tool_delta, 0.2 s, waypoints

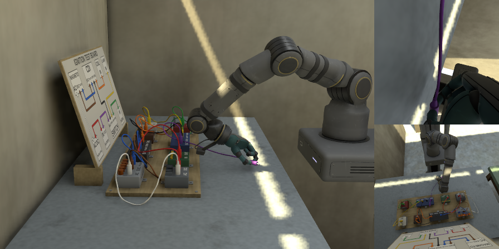R 209 445 1225, 56 63 -54, 69 0 72, 3, tips 15 27 90, 15 48 92, 5 38 52. Base. Camera 470, 0 26 97, 100 -1 0

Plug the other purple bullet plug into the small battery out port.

R499500499500500500497t501515492i503486491m500500501 B500500500
